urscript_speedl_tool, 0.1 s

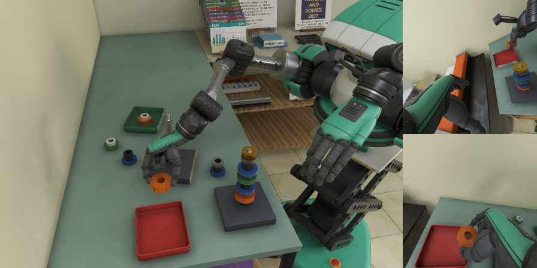R -106 558 560, -6 92 -40, -99 0 15, 30, tips 15 15 124, 15 76 125, 6 45 62, -10 43 56, -22 42 51. L 248 410 465, 0 100 0, 80 0 60, 96, tips 15 12 123, 21 -106 124, 4 -106 125, -13 -107 122, -28 -104 102. Base. Camera 691, 0 59 80, 100 1 0

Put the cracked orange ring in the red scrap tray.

speedl(in_tool([0.074, 0.000, 0.200, 0.26, 0.01, -0.61]), a=5) # right
rq_move(214) # right
set_thumb([0.000, 0.000, 0.000]) # right
set_index([0.000, 0.000, 0.000]) # right
set_middle([0.000, 0.000, 0.000]) # right
set_ring([0.000, 0.000, 0.000]) # right
set_little([0.000, 0.000, 0.000]) # right
speedl(in_tool([0.000, 0.000, 0.000, 0.00, 0.00, 0.00]), a=5) # left
rq_move(0) # left
set_thumb([0.000, 0.000, 0.000]) # left
set_index([0.000, 0.000, 0.000]) # left
set_middle([0.000, 0.000, 0.000]) # left
set_ring([0.000, 0.000, 0.000]) # left
set_little([0.000, 0.000, 0.000]) # left
set_base([0.000, 0.000, 0.00])
